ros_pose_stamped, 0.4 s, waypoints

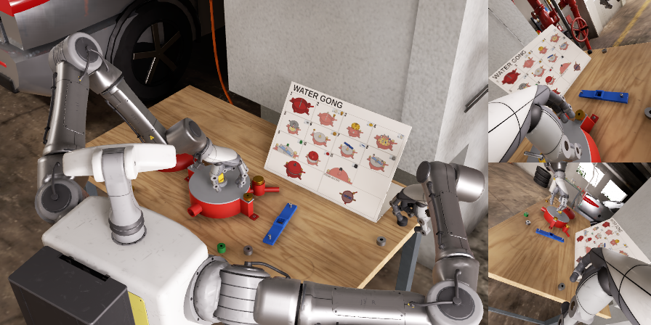R 613 -399 175, 0 1 -100, 39 92 0, 24, tips 15 23 122, 17 78 124, 7 47 80, -11 44 72. L 569 117 125, 1 0 -100, -82 57 -1, 46, tips 14 -20 134, 26 -82 135, 7 -82 135, -11 -43 71. Base. Camera -535 -661 1273, 66 43 -62, 52 -85 -3
right_pose: {position: {x: 0.6131, y: -0.3993, z: 0.1746}, orientation: {x: -0.199, y: -0.980, z: -0.003, w: 0.001}}
right_gripper: {position: 0.0238}
right_thumb: {thumb_x: 0.0151, thumb_y: 0.0225, thumb_z: 0.1218}
right_index: {index_x: 0.0172, index_y: 0.0782, index_z: 0.1236}
right_middle: {middle_x: 0.0069, middle_y: 0.0468, middle_z: 0.0802}
right_ring: {ring_x: -0.0107, ring_y: 0.0439, ring_z: 0.0715}
left_pose: {position: {x: 0.5693, y: 0.1165, z: 0.1249}, orientation: {x: -0.462, y: 0.887, z: -0.001, w: 0.005}}
left_gripper: {position: 0.0456}
left_thumb: {thumb_x: 0.0135, thumb_y: -0.0199, thumb_z: 0.1343}
left_index: {index_x: 0.0257, index_y: -0.0816, index_z: 0.1353}
left_middle: {middle_x: 0.0070, middle_y: -0.0817, middle_z: 0.1352}
left_ring: {ring_x: -0.0109, ring_y: -0.0432, ring_z: 0.0710}
base: {forward: 0.0000, left: 0.0000, turn_left: 0.000}

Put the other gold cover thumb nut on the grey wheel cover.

right_pose: {position: {x: 0.6134, y: -0.4005, z: 0.1737}, orientation: {x: -0.200, y: -0.980, z: -0.001, w: 0.005}}
right_thumb: {thumb_x: 0.0144, thumb_y: 0.0225, thumb_z: 0.1217}
right_index: {index_x: 0.0172, index_y: 0.0784, index_z: 0.1236}
right_middle: {middle_x: 0.0069, middle_y: 0.0468, middle_z: 0.0803}
right_ring: {ring_x: -0.0107, ring_y: 0.0439, ring_z: 0.0716}
left_pose: {position: {x: 0.5294, y: 0.1624, z: 0.1349}, orientation: {x: -0.223, y: 0.975, z: -0.003, w: -0.001}}
left_gripper: {position: 0.0459}
left_thumb: {thumb_x: 0.0135, thumb_y: -0.0201, thumb_z: 0.1338}
left_index: {index_x: 0.0257, index_y: -0.0828, index_z: 0.1352}
left_middle: {middle_x: 0.0067, middle_y: -0.0823, middle_z: 0.1356}
left_ring: {ring_x: -0.0110, ring_y: -0.0447, ring_z: 0.0696}
